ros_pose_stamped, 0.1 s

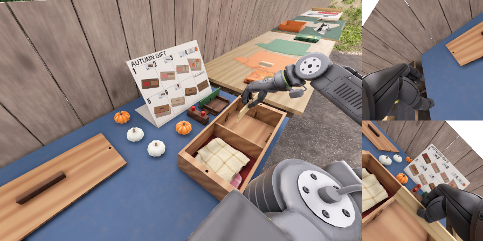R 287 -521 160, 10 4 -99, 96 26 11, 0, tips 12 34 103, 15 47 105, 4 47 105, -11 45 102, -23 45 92. L 281 457 192, 0 0 -100, -92 -40 0, 44, tips 13 -11 105, 17 -67 105, 3 -68 105, -11 -68 102, -24 -70 92. Base. Head -40 43. Camera 113 -54 488, 56 -47 -68, -64 -76 0
right_pose: {position: {x: 0.2872, y: -0.5213, z: 0.1596}, orientation: {x: 0.607, y: 0.793, z: 0.048, w: 0.028}}
right_gripper: {position: 0.0000}
right_thumb: {thumb_x: 0.0120, thumb_y: 0.0343, thumb_z: 0.1032}
right_index: {index_x: 0.0153, index_y: 0.0469, index_z: 0.1047}
right_middle: {middle_x: 0.0041, middle_y: 0.0468, middle_z: 0.1045}
right_ring: {ring_x: -0.0105, ring_y: 0.0453, ring_z: 0.1021}
right_little: {little_x: -0.0231, little_y: 0.0452, little_z: 0.0918}
left_pose: {position: {x: 0.2811, y: 0.4575, z: 0.1923}, orientation: {x: -0.835, y: 0.550, z: 0.000, w: 0.001}}
left_gripper: {position: 0.0443}
left_thumb: {thumb_x: 0.0127, thumb_y: -0.0108, thumb_z: 0.1045}
left_index: {index_x: 0.0175, index_y: -0.0674, index_z: 0.1054}
left_middle: {middle_x: 0.0030, middle_y: -0.0681, middle_z: 0.1052}
left_ring: {ring_x: -0.0107, ring_y: -0.0680, ring_z: 0.1020}
left_little: {little_x: -0.0236, little_y: -0.0699, little_z: 0.0921}
base: {forward: 0.0000, left: 0.0000, turn_left: 0.000}
head: {pan: -0.701, tilt: 0.749}

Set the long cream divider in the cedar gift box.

right_pose: {position: {x: 0.2695, y: -0.5306, z: 0.1459}, orientation: {x: 0.606, y: 0.793, z: 0.048, w: 0.027}}
right_thumb: {thumb_x: 0.0122, thumb_y: 0.0497, thumb_z: 0.0963}
right_index: {index_x: 0.0167, index_y: 0.0346, index_z: 0.1000}
right_middle: {middle_x: 0.0035, middle_y: 0.0438, middle_z: 0.1030}
right_ring: {ring_x: -0.0099, ring_y: 0.0433, ring_z: 0.1014}
right_little: {little_x: -0.0231, little_y: 0.0460, little_z: 0.0919}
left_pose: {position: {x: 0.2812, y: 0.4574, z: 0.1923}, orientation: {x: -0.835, y: 0.550, z: 0.001, w: 0.000}}
left_gripper: {position: 0.0446}
left_thumb: {thumb_x: 0.0128, thumb_y: -0.0106, thumb_z: 0.1045}
left_index: {index_x: 0.0174, index_y: -0.0672, index_z: 0.1054}
left_middle: {middle_x: 0.0030, middle_y: -0.0678, middle_z: 0.1052}
left_ring: {ring_x: -0.0107, ring_y: -0.0681, ring_z: 0.1020}
left_little: {little_x: -0.0235, little_y: -0.0699, little_z: 0.0921}
base: {forward: -0.0001, left: -0.0001, turn_left: 0.000}
